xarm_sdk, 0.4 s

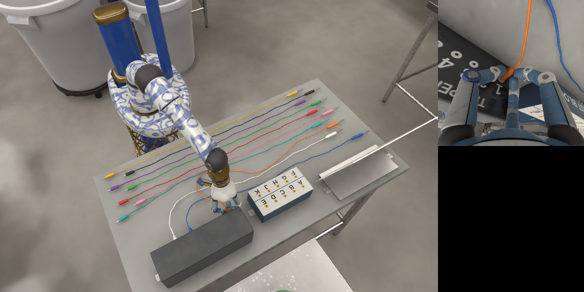R 684 74 939, 27 1 -96, -13 99 -3, 15, tips 0 -18 146, 10 10 144, -8 11 143. Base. Camera 1084 -131 2007, -51 24 -83, 47 88 -4
arm.set_servo_cartesian([684.3, 74.4, 938.5, -178.3, 15.7, -172.2])
arm.set_gripper_position(87)
arm.move_thumb(0.0, -18.4, 145.7)
arm.move_index(10.2, 10.1, 144.2)
arm.move_middle(-7.6, 10.5, 143.4)
base.move(0.0, 0.0, 0.0)

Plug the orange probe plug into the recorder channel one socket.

arm.set_servo_cartesian([684.4, 75.6, 934.1, -177.2, 23.1, -172.5])
arm.set_gripper_position(95)
arm.move_thumb(0.0, -17.7, 145.5)
arm.move_index(10.0, 10.2, 144.2)
arm.move_middle(-10.9, 11.8, 144.3)
base.move(-0.1, 0.0, 0.0)
